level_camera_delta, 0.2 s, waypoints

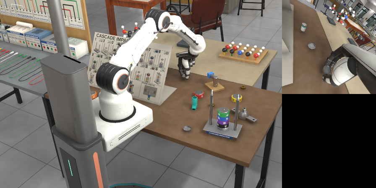R 202 1044 1925, 0 100 0, -27 0 96, 32, tips 21 39 177, 34 92 179, 9 92 178, -14 59 83, -31 58 75. Base. Camera 1083, -4 52 85, 100 7 0

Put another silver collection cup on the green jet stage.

R510481458500500500485t501506499i499495499m500498499r500500500l501500500
